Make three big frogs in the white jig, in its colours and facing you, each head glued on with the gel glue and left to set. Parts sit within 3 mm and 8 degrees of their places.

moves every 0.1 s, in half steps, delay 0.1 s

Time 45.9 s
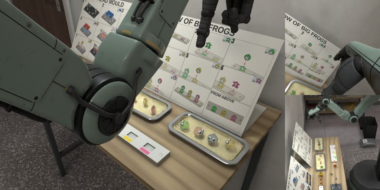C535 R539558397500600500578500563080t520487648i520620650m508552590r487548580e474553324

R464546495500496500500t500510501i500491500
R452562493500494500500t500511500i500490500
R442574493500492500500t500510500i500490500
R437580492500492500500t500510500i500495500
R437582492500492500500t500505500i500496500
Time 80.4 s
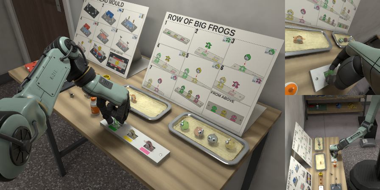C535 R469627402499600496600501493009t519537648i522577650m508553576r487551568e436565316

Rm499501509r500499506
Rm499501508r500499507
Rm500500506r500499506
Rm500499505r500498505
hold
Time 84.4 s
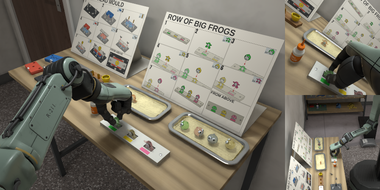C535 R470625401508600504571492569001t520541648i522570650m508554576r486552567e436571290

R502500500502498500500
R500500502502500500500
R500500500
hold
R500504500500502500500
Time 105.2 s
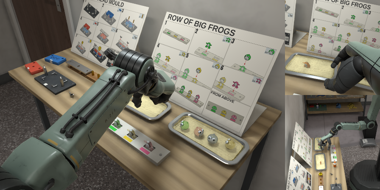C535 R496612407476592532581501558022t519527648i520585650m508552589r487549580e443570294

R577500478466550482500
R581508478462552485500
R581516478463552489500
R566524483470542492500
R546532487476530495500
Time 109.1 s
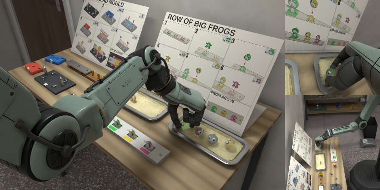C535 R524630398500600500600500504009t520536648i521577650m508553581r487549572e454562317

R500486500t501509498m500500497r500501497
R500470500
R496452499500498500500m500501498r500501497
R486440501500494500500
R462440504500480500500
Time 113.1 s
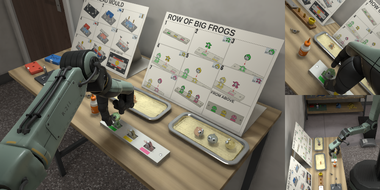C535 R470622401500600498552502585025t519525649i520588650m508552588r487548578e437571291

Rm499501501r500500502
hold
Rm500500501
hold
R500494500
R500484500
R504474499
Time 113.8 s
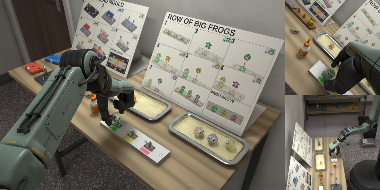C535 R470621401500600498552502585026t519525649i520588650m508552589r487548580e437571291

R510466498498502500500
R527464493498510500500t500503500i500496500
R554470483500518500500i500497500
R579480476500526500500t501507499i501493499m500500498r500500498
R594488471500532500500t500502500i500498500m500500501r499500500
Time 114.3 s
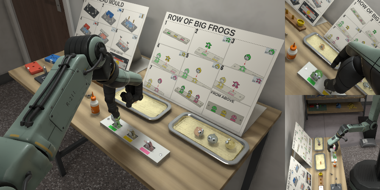C535 R479613398499600498560502580022t519527649i520585650m508552589r487548580e438571292

R600496470502534500500t500501500i500497500m500500501r500501500
R602500469500536498500t500504499i500495499m500500499r500500499
R602500469500536498500t500499500i500499500m500501500r500500501
R602500469500534498500t500499500i500501500
R602500469500534498500r500500501
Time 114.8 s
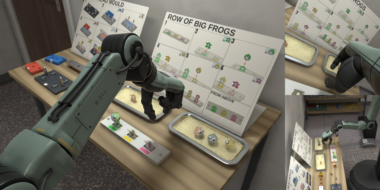C535 R506612390498600499583502556017t520531648i520581650m508552588r486548579e443570295

R602502469499536496500m500500501
R602500469499536496500
R602500469500536498500
R602504469500536498500
R600510470499534496500
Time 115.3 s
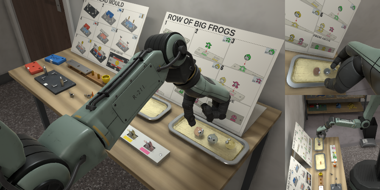C535 R537612381498600500597502522019t520529648i520583650m508553589r486548580e455566304

R587520474499530496500
R564530481500522498500
R536536489500512498500
R513538495
R502530500500502498500
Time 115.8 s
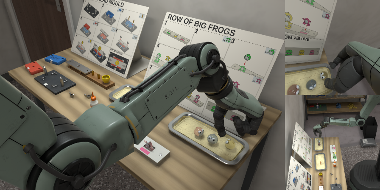C535 R552619376499600500600501505019t520529648i520583650m508553589r486548580e463563308

R498514502
hold
hold
hold
R502510502
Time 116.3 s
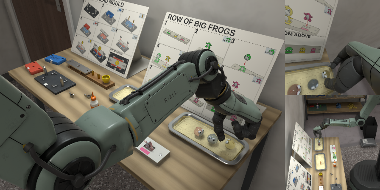C535 R552622376499600500600501504019t520529648i520583650m508553589r486548580e463563308

R507520503500498498500
R507526503
R502526502
R500524500
R500518500
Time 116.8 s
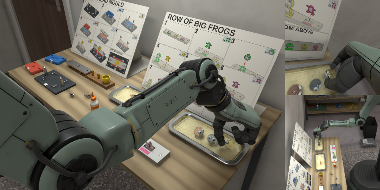C535 R553628377500600500600500505019t520529648i520583650m508553589r486548580e463563309

hold
R500502500
Rt500501500i500499500
Rt500504500i500496500
hold
Ri500496500
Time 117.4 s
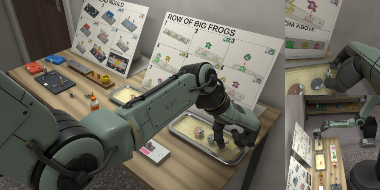C535 R553630377500600500600500505015t520532648i521580650m508553589r486548580e464563309

Rt499503500i500496500
Ri500495500
Rt500499500i500499500
Rt501502500i501497499m500500499r500500499
Rt501507499i501493498m500500496r500500497
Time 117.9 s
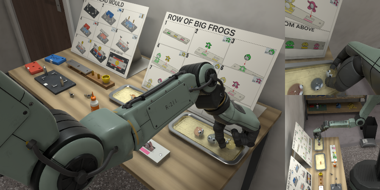C535 R553630377500600500600500505013t519532649i521578650m508553589r486549580e464563309

Rt501510498i501491498r500500496
Ri501492498m500500496
Rt501511498i501491498m500500496r500500497
Ri501490498m500500496r500500497
Rm500500496r500500497
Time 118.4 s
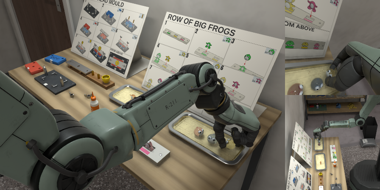C535 R553630377500600500600500505011t519534649i521576650m508553584r486549575e464563309

Rm500500496r500501497
R500498500r500501497
R500488500m500500497r500501497
R498472500m500500497r500501497
R496456501500498500500
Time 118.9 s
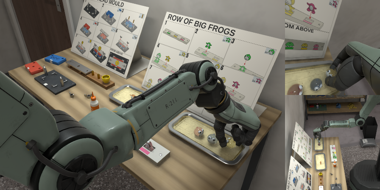C535 R553628377500600500600500505011t519534649i521576650m508553578r486550570e463563309

R492444502500496500500m500501498r500501498
R475442505500484500500
R451450508500470500500
R425464511500454500500
R407478515500444502500
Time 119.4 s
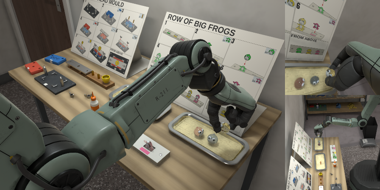C535 R543613379501600500596499527012t519534649i521576650m508554576r486551568e456566303

R399492516500438502500
R398500519500436502500
R398502519500438502500
R398502519500438502500
R396502519500436502500
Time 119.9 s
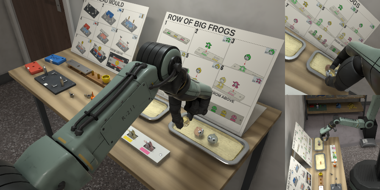C535 R518612383501600500570499572012t519534649i521576650m508554576r486551568e446570293

R396502519500436502500
R398504519500436502500
R401508516500438502500
R413516513501448504500
R433522511501460504500
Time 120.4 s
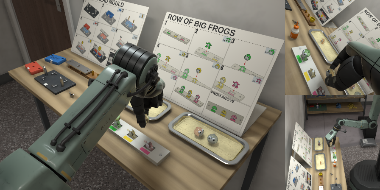C535 R490613388502600500518500598012t519534649i521576650m508554576r486551568e440571288

R461528508500474502500
R484530503
R496522501
R500508500500500502500
hold
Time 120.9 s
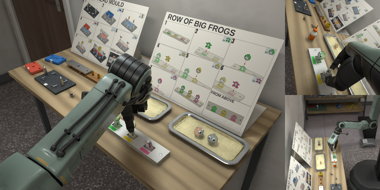C535 R483619389501600500502500600012t519534649i521576650m508554576r486551568e440571287

hold
R500502500496500503500
R500506502495500503500
R500508502496500503500
R500510502496500501500
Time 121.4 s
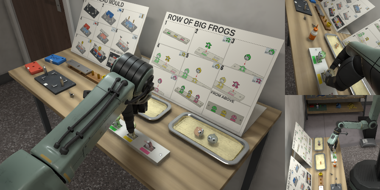C535 R483620389498600498502502600012t519534649i521576650m508554576r486551568e441571289

R500510500
R500508500
R500506500
hold
hold
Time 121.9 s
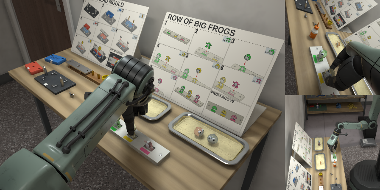C535 R483622389499600497502503600012t519534649i521576650m508554576r486551568e441571289

Rt502510497r500501500
Rt502508498i501493498
Rt500503499i500498499r500500499
Rt499500500i500501500r500499500
Rt500499500
Rt500499500
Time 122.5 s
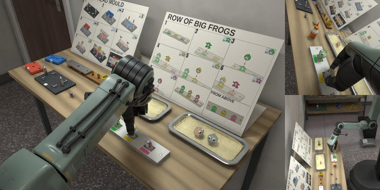C535 R483622389499600497502503600013t519534649i520578650m508554576r486551567e441571289

Rt500499500i500501500
Rt500497500i500503500
Rt500493500i499508499m500499503r500499504
Rt500491500i499509499m500500505r500499506
Rt500494500m500500507r500498509
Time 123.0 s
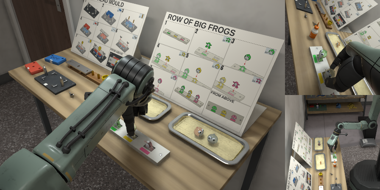C535 R483622389499600497502503600021t519528649i520583650m508553577r486550570e441571289

Rt500498500m500500507r500499507
Rm500500507r500499505
Rm500499506r500500503
Ri500499500
hold
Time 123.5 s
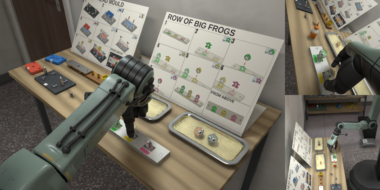C535 R483622389499600497502503600027t519525649i519588650m508553588r486548579e441571289

hold
R500490500
R502478500
R508468500500498500500m500500501
R518464500500496500500t500502500
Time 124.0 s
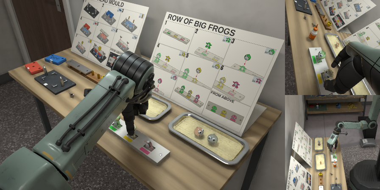C535 R483618389499600497502503600026t519525649i520588650m508552589r486548579e441571290

R545466501500494500500
R574472501502492500500t501505499i501496500m500500499r500500499
R592484502502488500500t500501500i500500501m499500500r500500501
R600494502500486500500i500501500
R602496502502486500500t500504500i500497500m500500499r500500499
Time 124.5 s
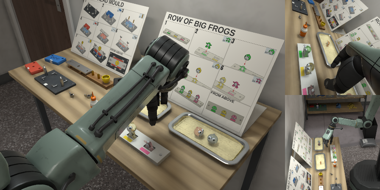C535 R503612390499600498492502600023t519527649i520587650m508552589r486548580e453568299

R602500502502488500500t500499500i500498500m500500501r501500500
R602506502502488498500t500499500r501500500
R598514501502488498500r500500501
R578526501502490500500
R553534502502494500500
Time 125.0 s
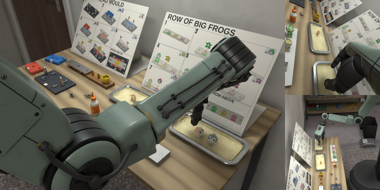C535 R530615390499600500480500598022t519527649i520586650m508552590r487548580e473559309

R527536501502496498500
R508532500
R500520500
R500506500500502498500
hold
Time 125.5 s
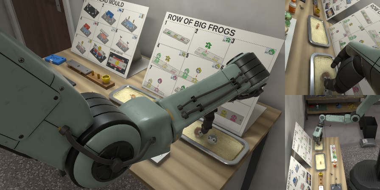C535 R533622390500600500479500598023t519527649i520586650m508552590r487548580e476557310

hold
R498508500500506500500
R496520501500510500500
R498526500500508500500
R500528500
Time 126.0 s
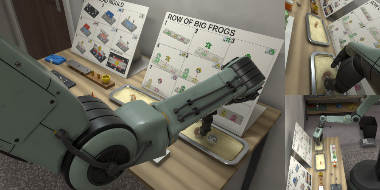C535 R533625390500600500484500599023t519527649i520586650m508552590r487548580e475558310

R500524502
R500518500
hold
hold
hold
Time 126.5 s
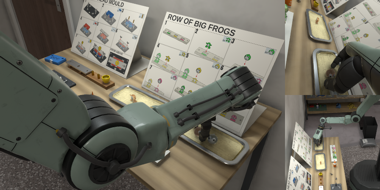C535 R533629391500600500484500599023t519527649i520586650m508552590r487548580e476558310

Rt500502500i500497500
Rt500505500i500494500
hold
Rt500505500i500494500
Rt500504500i501494500
Rt500504500i501494500
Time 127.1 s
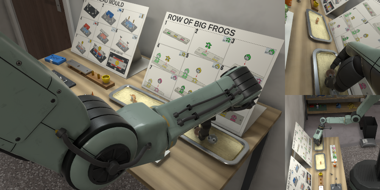C535 R533629390500600500484500599015t520532649i520580650m508552590r487548580e475558310

Rt500501500i500496500
Rt500503499i500495498m500500499r500500499
Rt501507498i501492497m500500497r500500497
Rt501511497i502490497m500499496r500500496
Rm500500496
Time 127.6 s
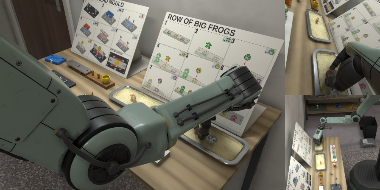C535 R533629390500600500484500599012t520533649i521575650m508552589r487549579e475558310

Rm500500496r500500497
Rm500500496r500500497
Rm500500496r500500497
Rm500500496r500501497
R500498500m500500496r500501497
